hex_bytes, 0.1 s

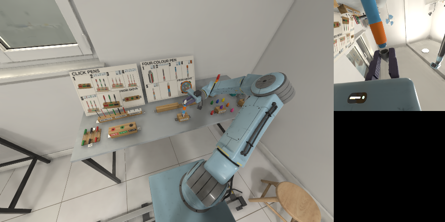R 122 458 491, -85 19 -49, 49 0 -87, 19. Camera 610, 0 73 68, 100 0 0

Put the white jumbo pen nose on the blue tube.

800800800800800800FF2
